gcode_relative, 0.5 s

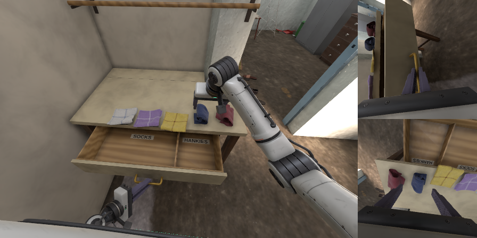R 600 -76 935, 43 0 -90, 0 100 0, 99. L 330 178 658, 73 -41 -55, -61 -1 -80, 11. Base. Head 6 49. Camera 149 8 1354, 66 7 -75, 10 -100 0

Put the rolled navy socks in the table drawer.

T2 G91 G1 X-12.8 Y-0.2 Z0.0 A0.0 B0.0 C0.0 S0.0
